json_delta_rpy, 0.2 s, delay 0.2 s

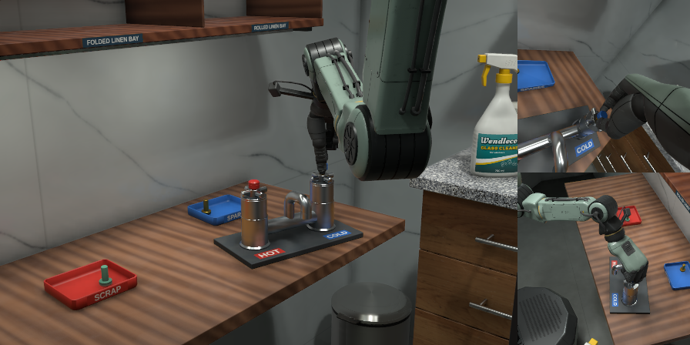R 393 -446 155, 0 0 -100, 28 -96 0, 3, tips 18 42 147, 21 75 150, 8 53 77, -13 51 69. Camera -122 720 517, 48 -83 -29, -87 -49 -1

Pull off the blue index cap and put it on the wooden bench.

{"arm": {"position": {"x": 0.0, "y": -0.1, "z": 0.8}, "grip": 0.00, "thumb": {"thumb_x": 1.3, "thumb_y": -0.9, "thumb_z": 0.9}, "ring": {"ring_x": 0.0, "ring_y": 1.0, "ring_z": 0.2}}}
